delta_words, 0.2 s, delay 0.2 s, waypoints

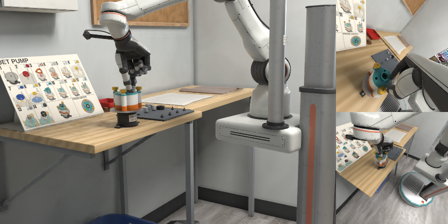R -141 170 1510, 8 100 5, 27 -7 96, 8, tips 21 46 177, 23 87 178, 9 62 101, -14 57 92, -30 55 83. Base. Camera 1174, 0 18 98, 100 2 0

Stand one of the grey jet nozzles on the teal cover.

R up 10 tipaway 0 close 1t500500500i499500500m500500503r500500501l500500502 B500500500
